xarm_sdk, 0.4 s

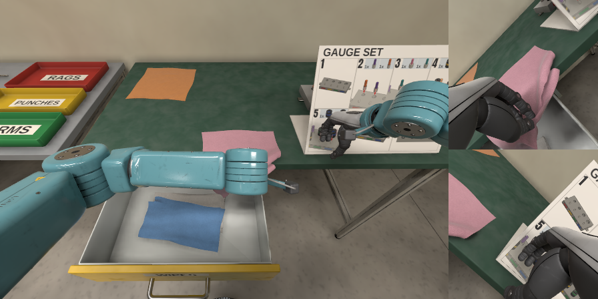R 510 -281 934, 0 0 -100, 100 2 0, 46, tips 16 17 124, 21 78 125, 4 79 125. L 444 -48 869, 0 0 -100, -100 -1 0, 0, tips 17 -45 122, 25 -54 125, 5 -52 123. Base. Head 0 49. Camera 165 0 1313, 66 0 -75, 0 -100 0
right.set_servo_cartesian([510.2, -281.2, 933.5, -179.8, 0.0, 91.1])
right.set_gripper_position(406)
right.move_thumb(15.5, 17.5, 124.2)
right.move_index(20.7, 77.9, 125.1)
right.move_middle(4.3, 78.8, 124.8)
left.set_servo_cartesian([444.1, -48.4, 869.3, -179.8, 0.0, -89.5])
left.set_gripper_position(0)
left.move_thumb(17.1, -44.9, 122.4)
left.move_index(25.1, -54.1, 124.8)
left.move_middle(4.8, -52.3, 122.9)
base.move(0.0, 0.0, 0.0)
head.move(0.0, 48.7)

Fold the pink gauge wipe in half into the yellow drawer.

right.set_servo_cartesian([526.7, -211.6, 924.0, -180.3, 0.0, 92.1])
right.set_gripper_position(411)
right.move_thumb(15.5, 15.9, 123.9)
right.move_index(20.7, 77.8, 125.1)
right.move_middle(4.3, 76.8, 124.8)
left.set_servo_cartesian([437.0, -49.1, 867.3, -179.8, 0.0, -89.5])
left.set_gripper_position(2)
left.move_thumb(19.0, -66.6, 111.4)
left.move_index(20.1, -38.8, 117.5)
left.move_middle(4.9, -48.8, 121.2)
